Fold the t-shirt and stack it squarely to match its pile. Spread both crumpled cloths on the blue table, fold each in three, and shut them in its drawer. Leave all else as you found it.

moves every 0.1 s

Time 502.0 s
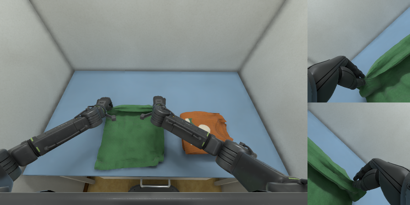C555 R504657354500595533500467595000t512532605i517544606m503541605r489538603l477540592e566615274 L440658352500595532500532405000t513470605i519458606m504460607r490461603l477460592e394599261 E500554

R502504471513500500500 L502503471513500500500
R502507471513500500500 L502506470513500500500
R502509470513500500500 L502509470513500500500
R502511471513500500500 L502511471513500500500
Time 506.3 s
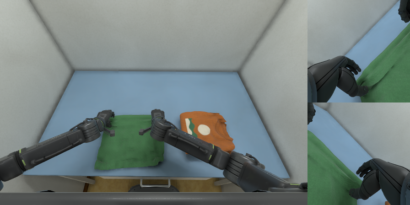C555 R502662335500598518492483598041t512513604i518566605m503566605r490567602l477568591e570618268 L444662333501598518492518402041t513487605i517434606m503434605r489433602l476431592e389596255 E500554

R490497509482495498500e486488528 L513496510481506502500
R490497509482494498500 L512497510481506503500
R491497509482494498500 L511497510482505503500
R492497508481494498500 L510497509482505502500
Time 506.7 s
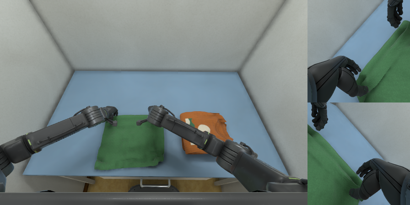C555 R498661337502600495485506599041t512513604i518566605m503566605r490567602l477568591e566614276 L448661336498600495484494401041t513487605i517434606m503434605r489433602l476431592e392594265 E500554

R494498507483495498500e487484526 L508498507483505502500
R496499505486496499500e491484523 L506499506486504501500
R499503504491498499500e495486518 L504502504491503501500
R501507503e497490512 L502506503
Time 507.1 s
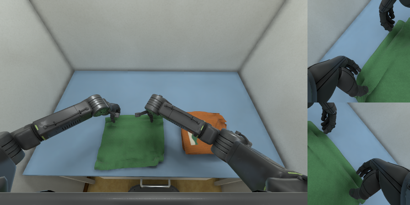C555 R496661339504597478481522595041t512513604i518566605m503566605r490567602l477568591e562610283 L449661338496597478480478405041t513487605i517434606m503434605r489433602l476431592e396593272 E500555

R501511502e499494508 L501511501
R501513501e499496506 L501514501
R501515500e498497504 L501514500
R501514500e497499501 L500513501
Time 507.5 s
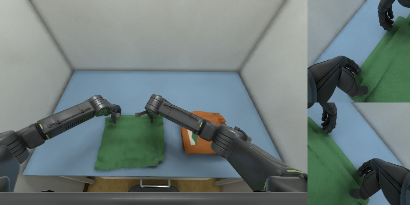C555 R496665339505597476481524595041t512513604i518566605m503566605r490567602l477568591e562608285 L449665339496597477480476405041t513487605i517434606m503434605r489433602l476431592e398594273 E500555

R501512500 L501511500
R501509500 L501510499
R501506499 L501506499500500500500
hold
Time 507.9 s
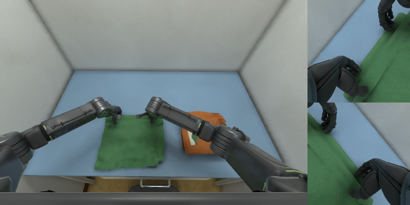C555 R496669340505597477481524595041t512513604i518566605m503566605r490567602l477568591e561608285 L450669339496597477479476405041t513487605i517434606m503434605r489433602l476431592e399596273 E500554

L500501499
hold
hold
R501499498 L501499498
R501499497 L500499497
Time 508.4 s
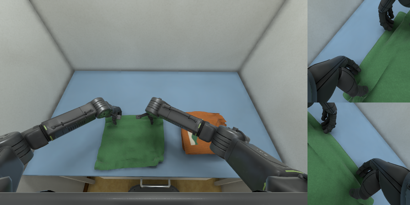C555 R496669340505597477481524595041t512513604i518566605m503566605r490567602l477568591e561608285 L449669339496597477480476405041t513487605i517434606m503434605r489433602l476431592e399596273 E500554

R502499495 L499499495
R502499493 L499499493
R503499491 L498499491
R504500489500499500500 L498499489
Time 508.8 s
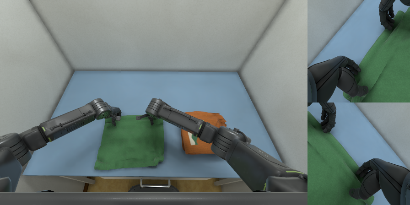C555 R497669338505597477481524595041t512513604i518566605m503566605r490567602l477568591e562609284 L449669337496597477480476405041t513487605i517434606m503434605r489433602l476431592e398596272 E500554

R504500488 L498499487
R504500487 L498500487
R504499487 L497500487
R504499487 L497500487
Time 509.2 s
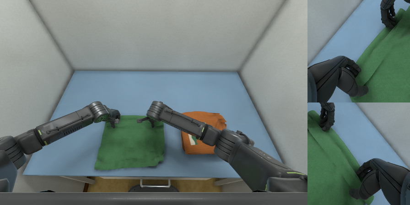C555 R498669334505597477480524595041t512513604i518566605m503566605r490567602l477568591e564610282 L448669334496597477480476405041t513487605i517434606m503434605r489433602l476431592e396595270 E500554

R505500487 L497499487
R504500487 L497499486
R504500487 L497499487499500501500
R504499487 L497499487
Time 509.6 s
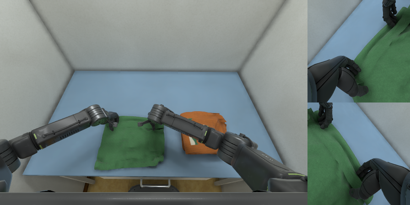C555 R499669330505597477480524595041t512513604i518566605m503566605r490567602l477568591e567611280 L447669330495597477480476405041t513487605i517434606m503434605r489433602l476431592e394595267 E500554

R505499487 L497500487e494495496
R505499487 L497500486
R504499487 L498500487
R504500488 L498499487
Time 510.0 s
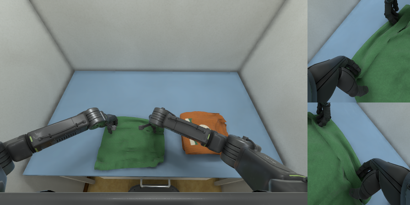C555 R500669327505597477480524595041t512513604i518566605m503566605r490567602l477568591e569612278 L446669326495597476480476405041t513487605i517434606m503434605r489433602l476431592e392593265 E500554

R503500489 L498499489
R503500490 L498499490
R502499492 L498499493
R502499494 L499500494
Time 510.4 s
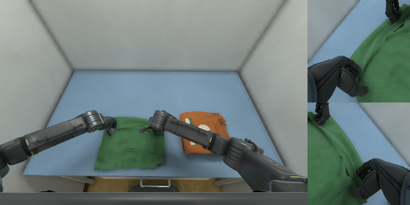C555 R501669324505597477480524595041t512513604i518566605m503566605r490567602l477568591e571613277 L445669323495597476480475405041t513487605i517434606m503434605r489433602l476431592e390593263 E500554

hold
R502500498
hold
hold
hold
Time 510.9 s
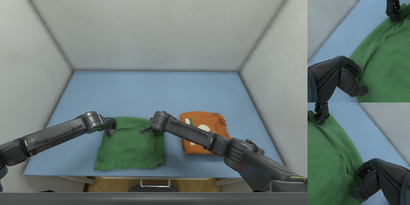C555 R501669323505597477480524595041t512513604i518566605m503566605r490567602l477568591e571613276 L444669322495597476480475405041t513487605i517434606m503434605r489433602l476431592e390593263 E500554

R501498498 L501499500t500496500i500503500m500503500r500503500l501503500
L501499501t500494500i500505500m500505500r500505500l501505500
R501497497 Li500506500m500505500l500505500
R501497497 L501500502t500495500i500506500m500505500r500505500l500505500
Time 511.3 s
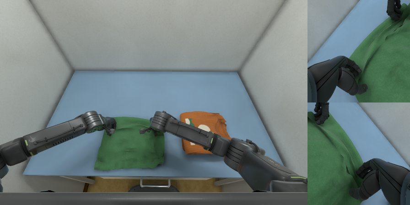C555 R501669323505597477480524595041t512513604i518566605m503566605r490567602l477568591e572613276 L445669322495597476480475405032t513483605i517438606m503438605r489437602l477436592e390593263 E500554

R501497497 L501500502t500496500i500506500m500505500r500505500l500505500
R501497496 L501500502t500496500i500506500m500505500r500505500l500505500
R501497496 L501500502t500496500i500507500m500505500r500505500l500505500
R501497496 Lt500496500i500507500m500505500r500505500l500505500
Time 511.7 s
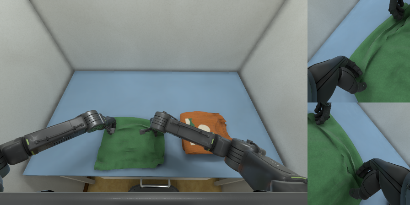C555 R501668322505597477480524595041t512513604i518566605m503566605r490567602l477568591e572613276 L445670323495597476480475405020t513478605i517446606m503444605r489444602l477442592e391593264 E500554

R501497496 L501500502t500496500i500507500m500505500r500505500l500505500
R501497496 Lt500496500i500507500m500505500r500505500l500505500
R502497496 L502500502t500495500i500507500m500505500r500505500l500505500
R502497496 L502500502t500495500i500507499m500505500r500505500l500505500
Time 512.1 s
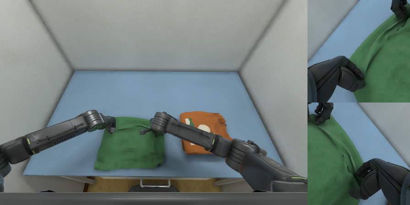C555 R501667321505597477480524595041t512513604i518566605m503566605r490567602l477568591e573613275 L445670324495597476480475405010t513473605i517453606m503450605r489449602l477448592e391593264 E500554

Lt500495500i500508499m500505500r500505500l500505500
Lt500495500i501507498m500505500r500505500l500505500
Lt500495500m500505500r500505500l500505500
Lt500494500i500503499m500506500r500505500l500505500
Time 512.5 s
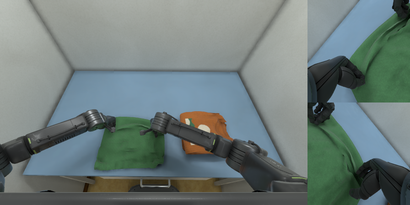C555 R502667320505597477480524595041t512513604i518566605m503566605r490567602l477568591e573613275 L445670324495597476480475405000t513469605i518460605m503456606r489456602l476454592e391594264 E500554

Lt500493500m500506500r500505500l500505500
Lt500492499m500505499r500505500l501505500
Lt500492498i499503499m500501499r500504500
Lt501489496i499506497m500502498
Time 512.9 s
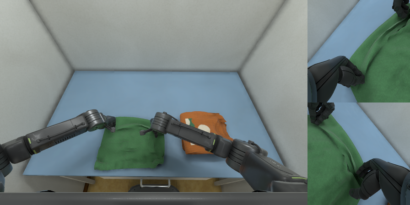C555 R502667320505597477480524595041t512513604i518566605m503566605r490567602l477568591e573613275 L445670324495597476480475405000t512466606i518459605m503460605r489461602l477460592e392594264 E500554

Lt502484494i499509496m501504498
Lt502482494i499510496m501506498
Lt502483494i498510496
hold
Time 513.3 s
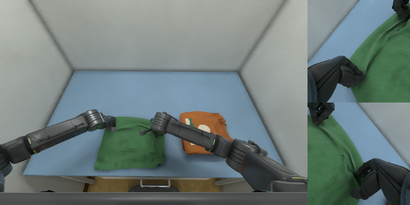C555 R502667320505597477480524595041t512513604i518566605m503566605r490567602l477568591e573613275 L445670324495597476480475405000t512463605i520460605m504460606r489462602l477460592e391594264 E500554

hold
Lm500505497
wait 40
R500497499500499500500 L501497499501501500500t503488495i499507497m500502498r500498500l499498500
R501495500500498501500 L501494499501502500500t502502499i501494501m500494499r499491501l497489502
R501492501501496501500 L500490499502503500500t501520500i501481501m499482500r500476501l498479501
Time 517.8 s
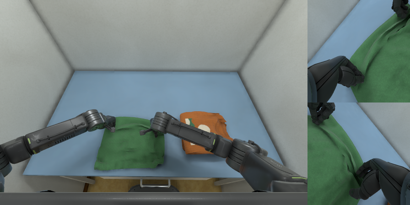C555 R502666320505597477479524595041t512513604i518566605m503566605r490567602l477568591e573613275 L445670324495597476479476405000t511464605i517459605m503459605r489459602l476457592e391593264 E500554

R502490502502495501500 L500487500503505499500t502522500i501477501m500478501l500478500
R503487504503494501500e508493507 L501484501504506499500t501520500i500481500m500484501r500481500
R503486506504493501500 L501483502504508499500i499488499m501488500r501490499
R504487508504491501500 L501484503504509499500l501494499
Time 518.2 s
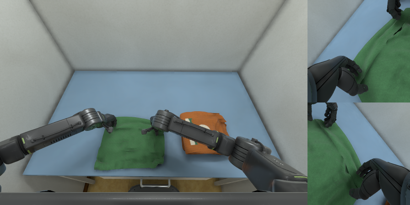C555 R502663322505598480473521594041t512513604i518566605m503566605r490567602l477568591e576611277 L445665325494598480473480406036t513485605i518436606m503438606r489435603l476436592e389591264 E500554

R505490509505490502500 L500486505504510499500r501498499
R506493511505488503500 L500489506505511498500
R507495512505487503500 L501491507505513497500
R509496514505486503500 L501493509505514497500
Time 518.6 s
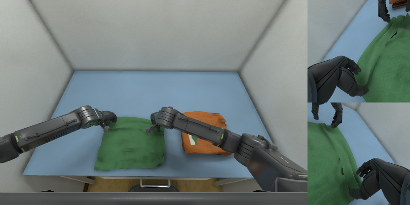C555 R503660325505599485461516591041t512513604i518566605m503566605r490567602l477568591e579608278 L445661327494599486461485409041t513487605i517434606m504434606r490433602l477432592e387588263 E500554

R511497517505486503500 L500494511505515497500
R513497519505485504500 L500494513505515497500
R515498521505485504500 L500495514506515496500
R517498523505485504500 L500496515505515496500
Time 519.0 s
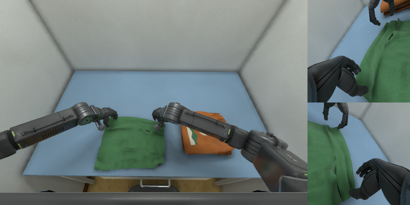C555 R507659332504600491446509584041t512513604i518566605m503566605r490567602l477568591e584605280 L445660331496600492446491416041t513487605i517434606m504434606r490433602l477432592e387586265 E500554

R518498525505485503500 L499496517505514497500
R517498524505487503500 L499497516505513497500
R515498522505489503500 L500497515504511497500
R513499518504491503500 L500498512504509498500
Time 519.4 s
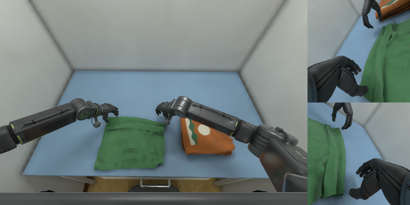C555 R512659340501600497434503575041t512513604i518566605m503566605r490567602l477568591e588600282 L445659337499600498434497425041t513487605i517434606m504434606r490433602l477432592e387584268 E500554

R510499513503493502500 L500498509503506499500
R507499507 L500498506502504499500
R504499503 L500499502
hold
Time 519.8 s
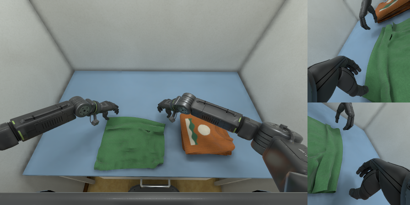C555 R514659343500600500429500570041t512513604i518566605m503566605r490567602l477568591e589598283 L444659340500600500430500429041t513487605i517434606m504434606r490433602l477432592e388584269 E500554

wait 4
R500500499
R499500498
hold
hold
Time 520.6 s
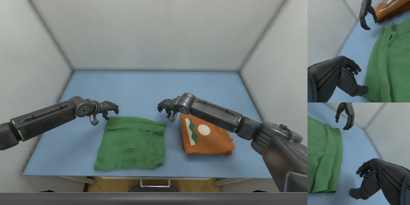C555 R514659343500600500429500571041t512513604i518566605m503566605r490567602l477568591e589599283 L444659340500600500429500429041t513487605i517434606m504434606r490433602l477432592e388584269 E500554

hold
R501500499
hold
B499500500
B493501500
B481503500
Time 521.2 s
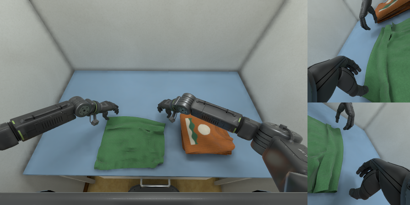C555 R514659343500600499429500570041t512513604i518566605m503566605r490567602l477568591e589598282 L444659339500600500429500429041t513487605i517434606m504434606r490433602l477432592e388584268 E500554

B467505499
B454507499
B444509499
B438510499
